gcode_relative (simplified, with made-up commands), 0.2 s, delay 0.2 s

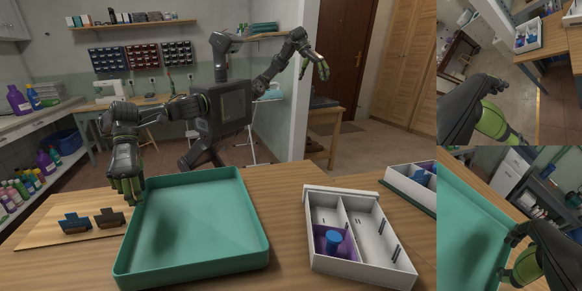R 325 -569 140, 1 1 -100, 86 -51 1, 45, tips 15 17 124, 24 76 126, 6 77 125, -10 40 66, -21 39 59. L 302 335 313, 0 0 -100, -100 0 0, 96, tips 15 12 123, 21 -106 124, 4 -106 125, -13 -107 122, -28 -104 102. Base. Camera 814 -666 465, -72 55 -42, 64 77 -8

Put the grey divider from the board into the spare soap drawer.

T1 G91 G1 X-35.9 Y-28.0 Z-9.2 A-0.3 B-0.1 C-0.6 S45.1
